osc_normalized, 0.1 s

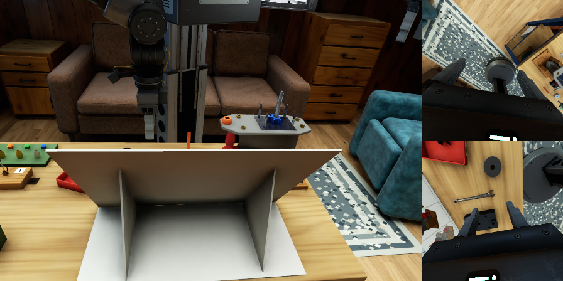R 319 -373 110, 0 0 -100, -86 51 0, 58. L 608 280 369, 0 0 -100, 0 -100 0, 110. Base. Camera 899 -651 484, -64 55 -54, 60 79 8

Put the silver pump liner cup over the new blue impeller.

[-0.077, -0.081, -0.070, 0.000, 0.000, 0.000, -0.05, 0.000, 0.000, 0.000, 0.000, 0.000, 0.000, -1.00, 0.000, 0.000, 0.000]
